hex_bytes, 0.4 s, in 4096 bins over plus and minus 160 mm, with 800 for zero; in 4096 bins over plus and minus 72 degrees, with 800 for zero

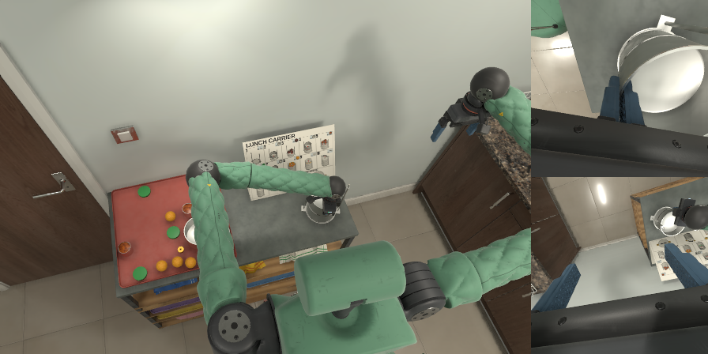R 593 917 699, 0 100 0, -97 0 -23, 110. L 301 1482 705, 0 100 0, 6 0 100, 4. Base. Camera 1611, 3 86 51, 100 -3 0

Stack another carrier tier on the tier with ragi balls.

8057FD7FF8008008000007FC7FF852800800800FF0800800800
